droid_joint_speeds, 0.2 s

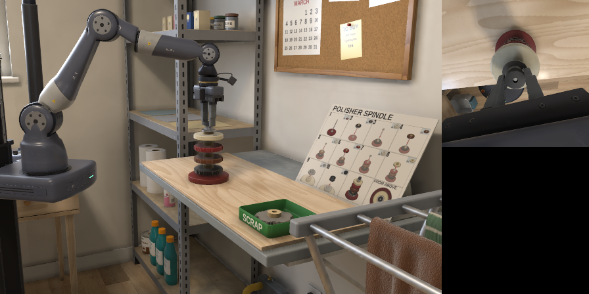R joints -17 41 59 0 81 147, 580 158 1051, 0 0 -100, 76 -65 0, 32. Torso joints 511. Base. Camera 950 -1282 1277, -22 95 -21, 97 22 0

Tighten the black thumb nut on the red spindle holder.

[0.00, -0.02, 0.03, 0.00, -0.02, 1.14, 0.81, 0.000, 0.000, 0.000, 0.00]
